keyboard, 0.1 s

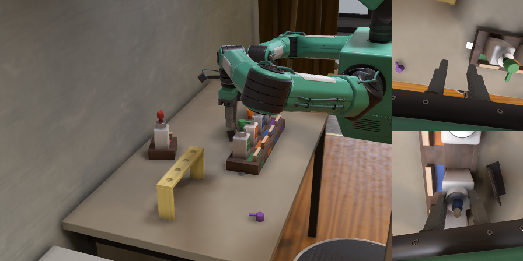R 207 735 1739, 0 100 0, -99 0 15, 34. L 92 652 1453, -1 100 0, 37 0 93, 30. Base. Camera 867, -1 43 91, 100 3 0

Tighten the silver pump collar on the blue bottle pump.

R> z14 L> s3 q1
